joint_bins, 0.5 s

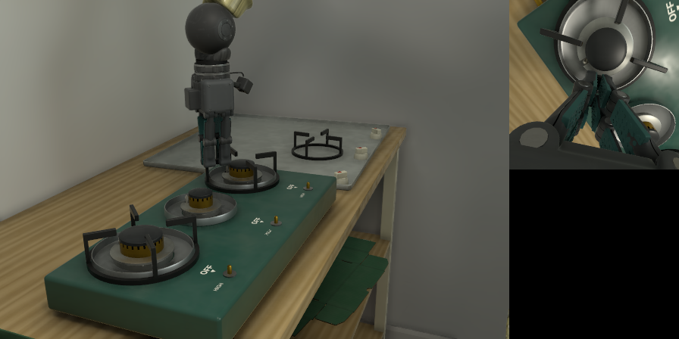R joints 123 12 31 100 -52 -42 23, 746 -65 119, 0 0 -100, -49 87 0, 6. Torso joints 715. Camera 545 884 417, 13 -94 -32, -99 -13 -1

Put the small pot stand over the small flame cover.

128 128 128 129 127 129 129 39 128
